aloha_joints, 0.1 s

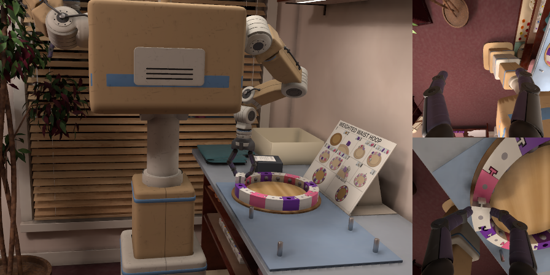R joints 39 49 -71 91 -68 -29 -120, 285 -347 842, -4 1 -100, -50 -87 0, 28, tips 0 -23 145, 0 22 145. L joints 147 40 -112 121 -84 44 -105, 297 280 1288, 0 0 -100, 0 -100 0, 126, tips 0 75 146, 0 -74 147. Torso joints 664. Base. Camera -1326 162 1390, 95 -21 -23, -21 -98 4
[2.561, 0.705, -1.957, 2.117, -1.459, 0.771, -1.833, 1.00, 0.000, 0.075, 0.146, 0.000, -0.074, 0.147, 0.682, 0.862, -1.233, 1.591, -1.191, -0.510, -2.089, 0.22, 0.000, -0.023, 0.145, 0.000, 0.022, 0.145, 0.664, 0.000, 0.000, 0.000]

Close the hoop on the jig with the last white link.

[2.561, 0.705, -1.957, 2.117, -1.459, 0.770, -1.833, 1.00, 0.000, 0.075, 0.146, 0.000, -0.074, 0.147, 0.664, 0.865, -1.241, 1.599, -1.152, -0.536, -2.100, 0.11, 0.000, 0.009, 0.129, 0.000, -0.023, 0.118, 0.664, 0.000, 0.000, 0.000]
